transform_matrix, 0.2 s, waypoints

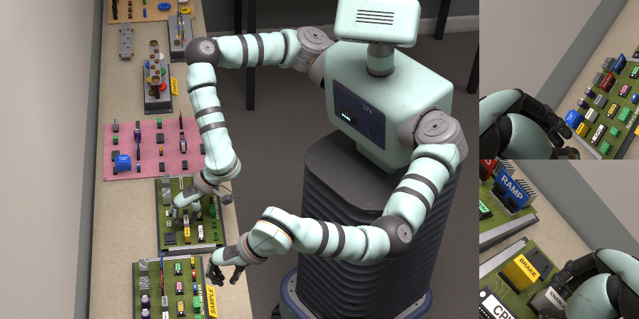R 572 -131 842, 3 0 -100, 89 -46 2, 13, tips 13 26 104, 21 52 104, 5 52 104. L 681 201 1024, 0 0 -100, -71 70 0, 10, tips 13 -28 105, 18 -51 105, 4 -51 106. Base. Camera 1195 930 2160, -45 -59 -67, -80 60 0
right matrix: 0.456 0.890 0.027 0.572 0.890 -0.456 0.000 -0.131 0.013 0.024 -1.000 0.842; gripper: 0.013; thumb: 0.013 0.026 0.104; index: 0.021 0.052 0.104; middle: 0.005 0.052 0.104
left matrix: -0.703 -0.711 0.001 0.681 -0.711 0.703 0.001 0.201 -0.002 0.000 -1.000 1.024; gripper: 0.010; thumb: 0.013 -0.028 0.105; index: 0.018 -0.051 0.105; middle: 0.004 -0.051 0.106
base: 0.000 0.000 0.000

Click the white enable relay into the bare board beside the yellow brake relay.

right matrix: 0.456 0.890 0.028 0.571 0.890 -0.456 0.000 -0.132 0.013 0.024 -1.000 0.844; gripper: 0.019; thumb: 0.013 0.022 0.104; index: 0.021 0.056 0.104; middle: 0.005 0.055 0.104
left matrix: -0.704 -0.711 0.001 0.681 -0.711 0.704 0.003 0.201 -0.003 0.001 -1.000 1.024; index: 0.018 -0.051 0.106
